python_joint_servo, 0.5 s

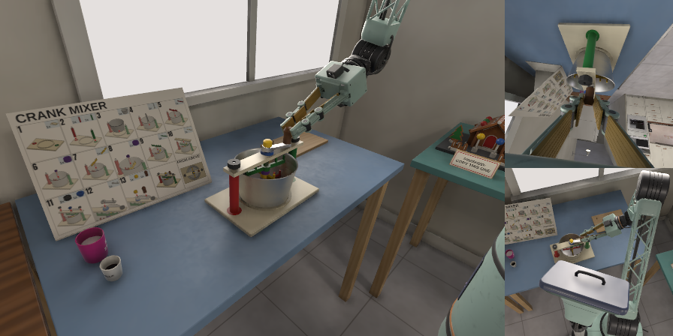R joints 8 44 124 64 66 12, 590 203 201, -19 86 -48, -98 -22 -1, 25. Torso joints 151. Base. Camera -10 607 488, 78 -37 -51, -41 -91 3
arm.servo_j([0.138, 0.769, 2.157, 1.120, 1.152, 0.215])
arm.gripper.move(0.025)
torso.move(0.151)
base.move(0.000, 0.000, 0.000)

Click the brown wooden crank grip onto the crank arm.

arm.servo_j([0.136, 0.789, 2.154, 1.126, 1.141, 0.201])
arm.gripper.move(0.016)
